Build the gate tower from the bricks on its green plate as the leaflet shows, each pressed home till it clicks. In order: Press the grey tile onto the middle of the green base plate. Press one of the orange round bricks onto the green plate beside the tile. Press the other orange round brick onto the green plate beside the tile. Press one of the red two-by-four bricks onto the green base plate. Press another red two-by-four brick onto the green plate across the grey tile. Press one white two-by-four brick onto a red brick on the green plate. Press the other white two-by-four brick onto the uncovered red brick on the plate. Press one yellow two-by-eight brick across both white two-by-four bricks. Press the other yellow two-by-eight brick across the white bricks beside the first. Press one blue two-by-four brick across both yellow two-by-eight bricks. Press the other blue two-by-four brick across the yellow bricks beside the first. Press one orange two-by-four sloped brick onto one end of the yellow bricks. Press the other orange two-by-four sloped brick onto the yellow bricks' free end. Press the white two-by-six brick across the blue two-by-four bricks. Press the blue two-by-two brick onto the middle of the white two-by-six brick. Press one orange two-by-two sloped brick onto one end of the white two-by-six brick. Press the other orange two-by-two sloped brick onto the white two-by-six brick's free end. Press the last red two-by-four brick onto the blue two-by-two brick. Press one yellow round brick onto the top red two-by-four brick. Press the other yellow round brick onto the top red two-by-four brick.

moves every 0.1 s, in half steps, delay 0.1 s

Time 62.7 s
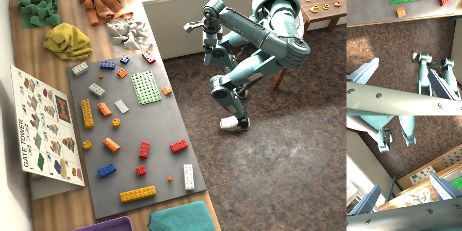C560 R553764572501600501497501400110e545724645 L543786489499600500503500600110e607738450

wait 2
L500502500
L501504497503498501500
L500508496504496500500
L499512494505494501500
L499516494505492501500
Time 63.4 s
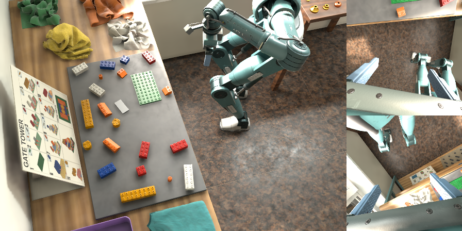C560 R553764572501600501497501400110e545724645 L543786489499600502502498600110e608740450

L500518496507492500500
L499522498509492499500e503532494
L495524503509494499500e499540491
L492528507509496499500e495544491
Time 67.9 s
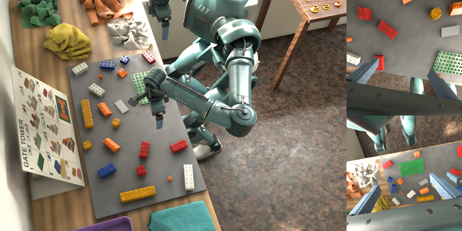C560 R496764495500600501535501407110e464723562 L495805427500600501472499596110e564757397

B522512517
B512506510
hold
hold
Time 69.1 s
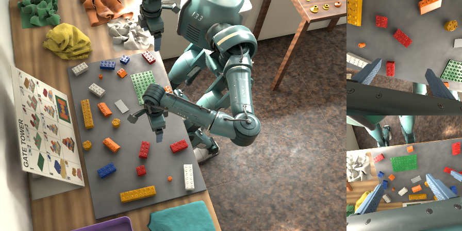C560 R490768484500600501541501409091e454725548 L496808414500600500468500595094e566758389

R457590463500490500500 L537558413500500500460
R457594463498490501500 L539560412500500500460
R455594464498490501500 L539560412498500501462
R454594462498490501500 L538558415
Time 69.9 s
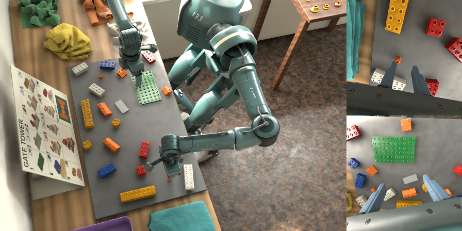C560 R472807468501600501554500416082e450747540 L510830381500600500468500595034e583762392

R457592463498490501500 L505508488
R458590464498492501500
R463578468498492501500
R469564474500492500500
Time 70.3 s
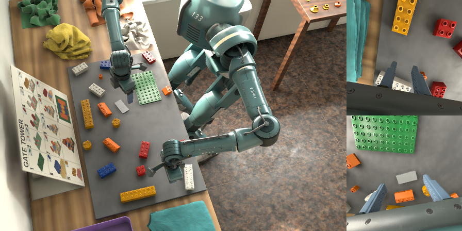C560 R464826461500600500559500419082e451758535 L511832378500600500468500595034e584762392

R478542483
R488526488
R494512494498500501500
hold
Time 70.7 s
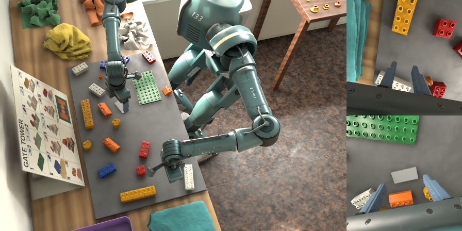C560 R460834458501600500562500421082e453765531 L511832378500600500468500595034e584762392

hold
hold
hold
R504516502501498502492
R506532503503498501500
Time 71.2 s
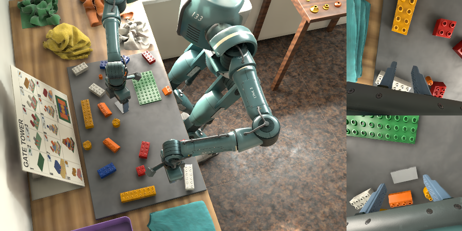C560 R460834457500600500562500421082e453765531 L511832378500600500468500595034e584762392

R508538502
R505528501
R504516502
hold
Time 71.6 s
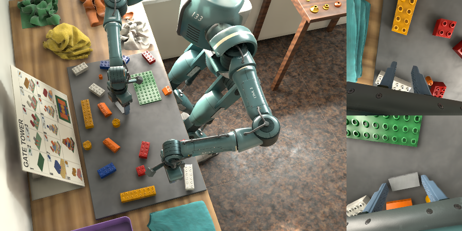C560 R461841458500600501563501422074e454768530 L511832378500600500468500595034e584762392

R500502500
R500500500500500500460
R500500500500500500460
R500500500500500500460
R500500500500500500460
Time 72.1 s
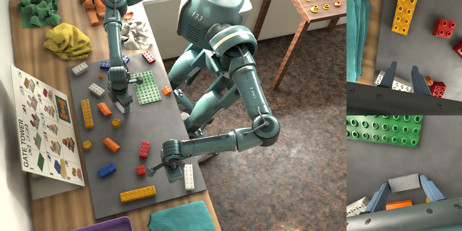C560 R461842458500600501563501422065e454769530 L511832378500600500468500595034e584762392

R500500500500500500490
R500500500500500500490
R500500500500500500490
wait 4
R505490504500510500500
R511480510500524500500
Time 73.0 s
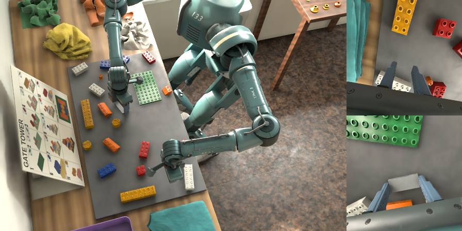C560 R461842458500600501563501422063e454769530 L511832378500600500468500595034e584762392

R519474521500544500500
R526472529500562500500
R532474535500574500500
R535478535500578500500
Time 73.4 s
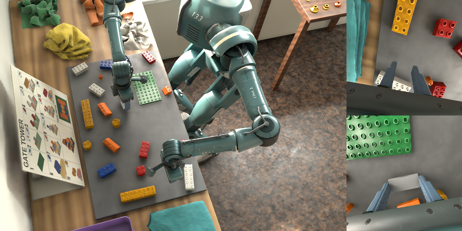C560 R465837462500600501537501407063e452765534 L511832378500600500468500595034e584762392

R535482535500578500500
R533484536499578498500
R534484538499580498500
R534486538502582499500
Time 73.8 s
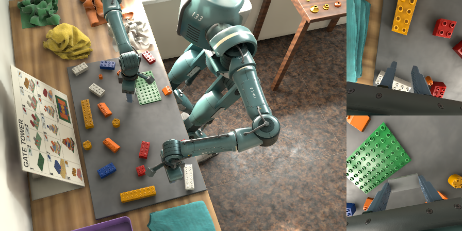C560 R472833470500600501483501402063e449762539 L511832378500600500468500595034e584762392

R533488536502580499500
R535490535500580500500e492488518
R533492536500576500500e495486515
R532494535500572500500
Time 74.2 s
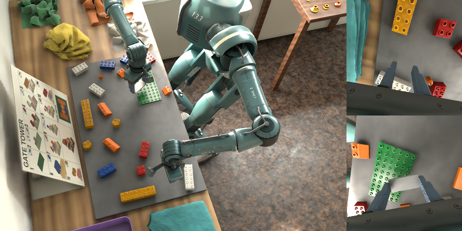C560 R479830477500600501432501427063e447760544 L511832378500600500468500595034e584762392

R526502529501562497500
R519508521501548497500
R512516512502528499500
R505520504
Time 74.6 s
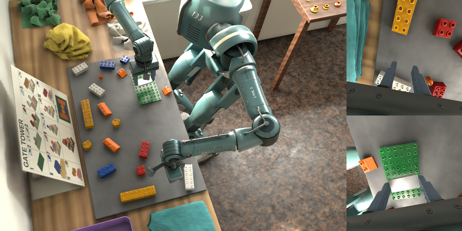C560 R484830484501600501407501464063e446759546 L511832378500600500468500595034e584762392

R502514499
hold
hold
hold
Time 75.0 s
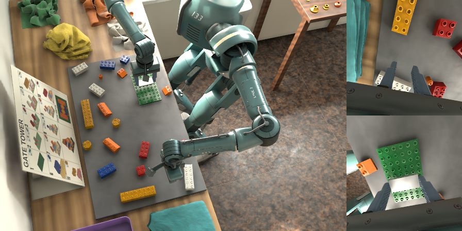C560 R485832484501600501405501468063e446761546 L511832378500600500468500595034e584762392

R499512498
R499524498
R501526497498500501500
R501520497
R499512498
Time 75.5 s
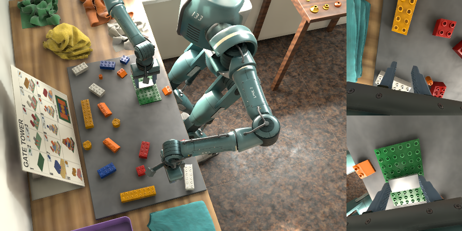C560 R485836484501600501405501468063e446763545 L511832378500600500468500595034e584762392

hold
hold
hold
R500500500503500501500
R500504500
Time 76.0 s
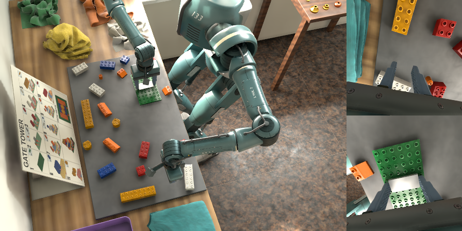C560 R485838483501600500405501468063e447764545 L511832378500600500468500595034e584762392

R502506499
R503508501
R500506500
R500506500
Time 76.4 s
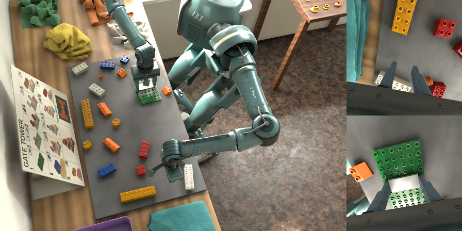C560 R485839483500600502405501468063e447764544 L511832378500600500468500595034e584762392

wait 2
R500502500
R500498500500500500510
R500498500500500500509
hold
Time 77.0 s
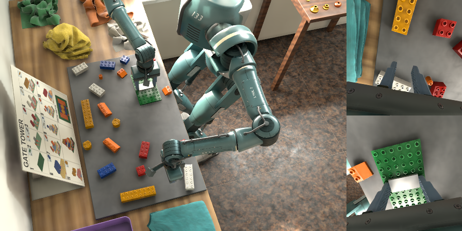C560 R485839483500600502405501468067e447764544 L511832378500600500468500595034e584762392

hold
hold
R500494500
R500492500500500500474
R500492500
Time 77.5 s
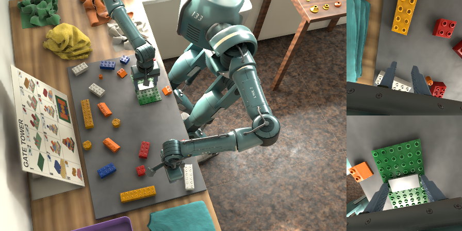C560 R485838483500600502405501468072e447764544 L511832378500600500468500595034e584762392

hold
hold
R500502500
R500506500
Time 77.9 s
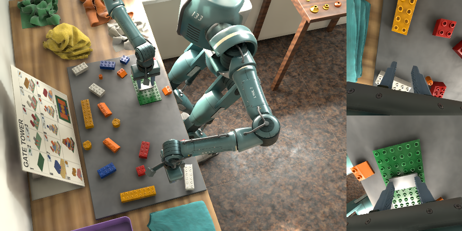C560 R485837483500600502405501468046e447764544 L511832378500600500468500595034e584762392

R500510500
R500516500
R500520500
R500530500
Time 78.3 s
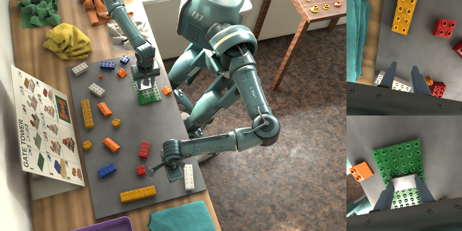C560 R485838483500600502405501468046e447764544 L511832379500600500468500595034e584762392

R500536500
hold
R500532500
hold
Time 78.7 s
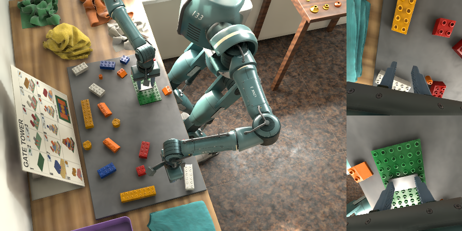C560 R485839483500600501405501468046e447765544 L511832379500600500468500595034e584762392

hold
R500516500
R498500501500500500488 L496500500
R489490502 L489500509
R475480505 L483498522
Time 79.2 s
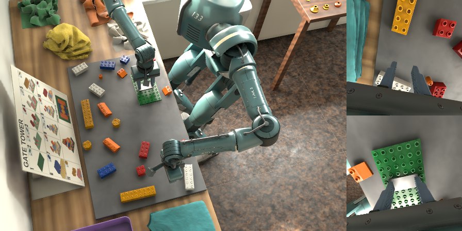C560 R485839483500600502405501468042e447765544 L511832379500600500468500595034e584762392

R449476512 L480500526
R425478518 L483502522
R408482521
R404486522
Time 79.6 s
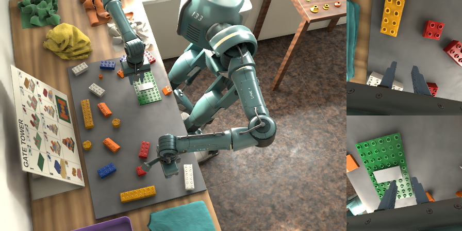C560 R473834486500600501405501468034e444762551 L507832383500600500468500595034e581763391

R402490523498500501500 L500500500
R402494523
R405496523
R411498522
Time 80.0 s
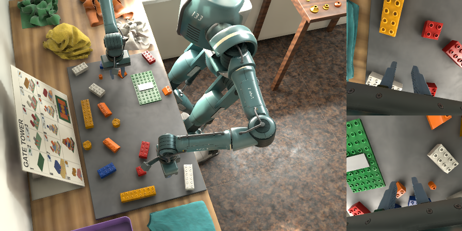C560 R453832491500600500405500468034e442760562 L507832383500600500468500595034e581763391

R423502519
R439506515
R459508510
R475508505
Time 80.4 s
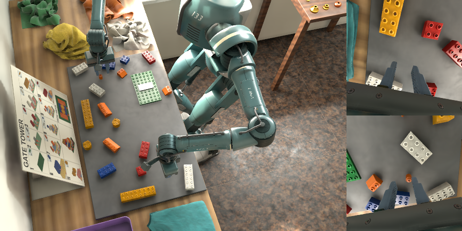C560 R437833495500600500405500468034e442761567 L507832383500600500468500595034e581763391

hold
hold
hold
hold
L490500511
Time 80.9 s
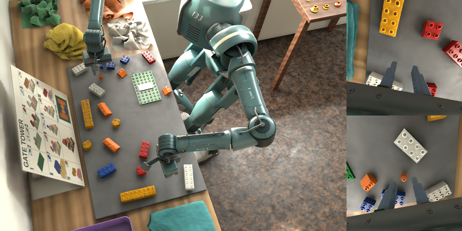C560 R436834495500600500405500468034e442762568 L507832383500600500468500595034e581763391

L480500521
L479500524500502500500
L485500518
L490500511
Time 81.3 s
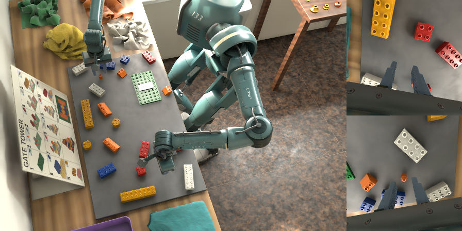C560 R436834495500600500405500468034e442762568 L504832388500600500469500595034e578763390

L496500505
hold
hold
L510498508
L518496519
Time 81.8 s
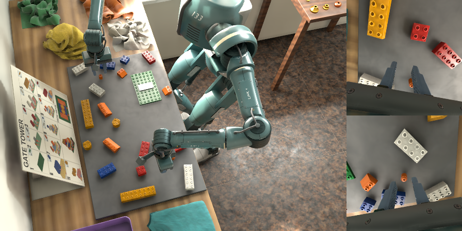C560 R436834495500600500405500468034e442762568 L503832388500600500469500595034e577763390

L529494534
L538494545
L541498546
L535502540
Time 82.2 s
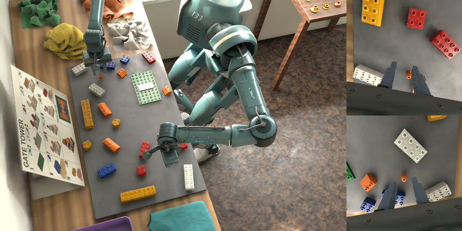C560 R436834495500600500405500468034e442762568 L509831394500600500469500595034e583762391

L522506526502500499500
L511508515
hold
hold
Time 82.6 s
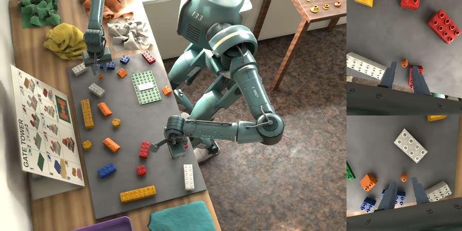C560 R436834495500600500405500468034e442762568 L514832400500600500469500595034e587762393

hold
L500500500500490500492
L502500499500476500500
L502500499500458500500
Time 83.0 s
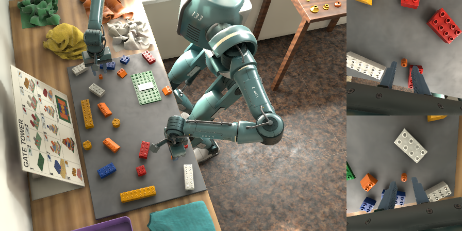C560 R436834495500600500405500468034e442762568 L514832401500600500467500594033e587762393

L501500502500446500500
L501500502500448500500
L500500500499456498500
L500500500500468500500
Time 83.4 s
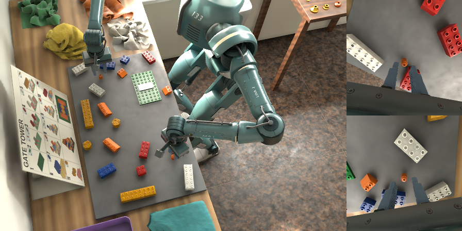C560 R436834495500600500405500468034e442762568 L514832401500600500437500578026e588762393

L500500500500480500500
hold
L500500500500498500500
hold
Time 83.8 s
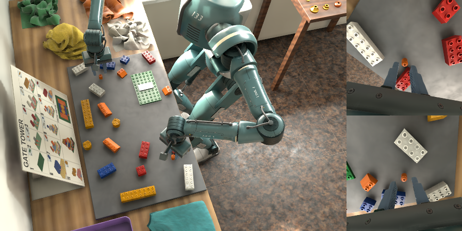C560 R436834495500600500405500468034e442762568 L514832401500600500425500567026e588762393

hold
L500516500
L500530500
L500532500
L499524498
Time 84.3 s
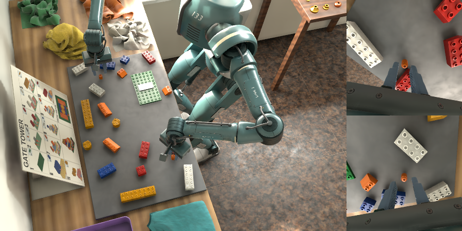C560 R436834495500600500405500468034e442762568 L514835401500600500425500567026e587762393

L500514500
L500506500
hold
L500500500500500500474
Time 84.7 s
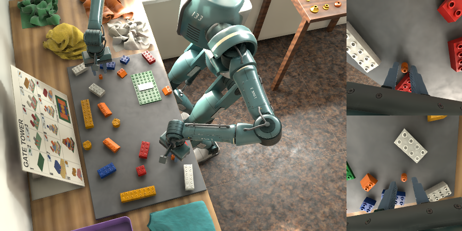C560 R436834495500600500405500468034e442762568 L514839400500600500425500567026e586763392

hold
hold
hold
hold
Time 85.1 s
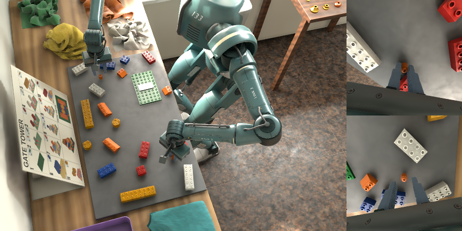C560 R436834495500600500405500468034e442762568 L514839401500600500425500567014e586763392

hold
L498482501
L498460504
L494438525
L489428548
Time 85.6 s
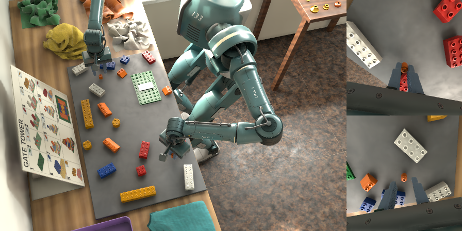C560 R436834495500600500405500468034e442762568 L514833401500600500425500567014e587762392

L482438576
L477456595
L475472607
L475480607502500499500
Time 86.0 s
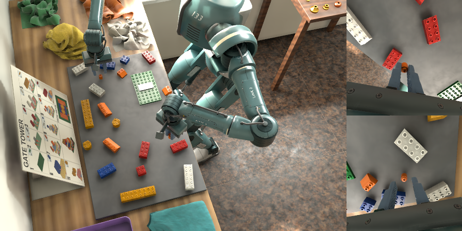C560 R436834495500600500405500468034e442762567 L510821418500600500425500567014e582762391

L475486607e404502491
L473490608e394506497
L475496607e386508507
L476502609e379512515
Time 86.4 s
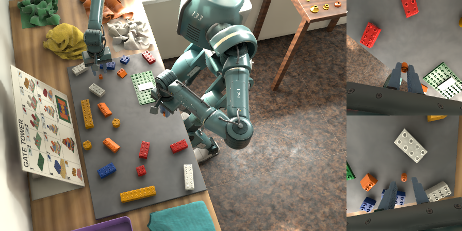C560 R436834495500600500405500468034e442761567 L504819441500600500425500567014e562764389

L476506609e373510528
L473508608502500499500
L475512607
R500500500 L477522604
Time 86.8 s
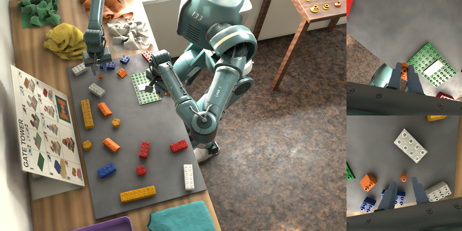C560 R436834495500600500405500468034e442762568 L499820464501600501425500567014e536766395

L481532583503500501500
L486540559
L494538529
L498528508
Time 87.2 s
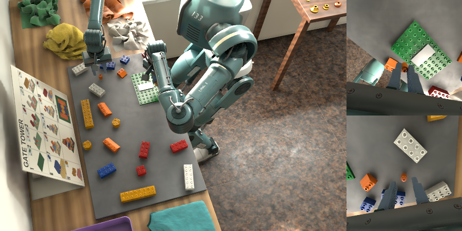C560 R436834495500600500405500468034e442762567 L496828480501600502425499567014e516773407

L500516500
hold
hold
hold
L498512501
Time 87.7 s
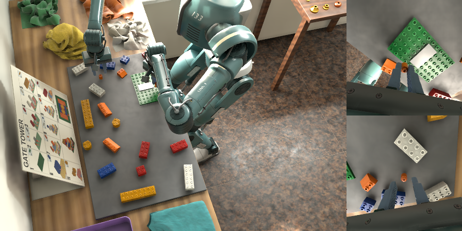C560 R436834495500600500405500468034e442762567 L495830480501600503425499567014e517774407

L499524503498500501500
L499528503
L498520501
L498512501
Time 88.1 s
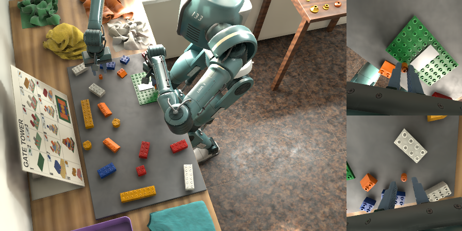C560 R436834495500600500405500468034e442762568 L495835480501600502425499566014e516777408

hold
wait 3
L500502500
L500504500498500501500
L500506500
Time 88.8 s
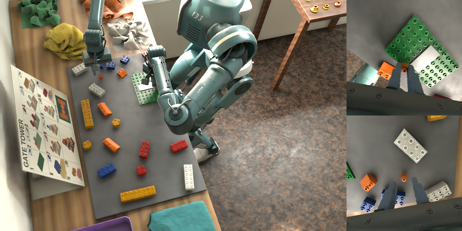C560 R436834495500600500405500468034e442762568 L495835481500600502425499567014e516777408

L500508500
L500510500
L500512500
L500512500
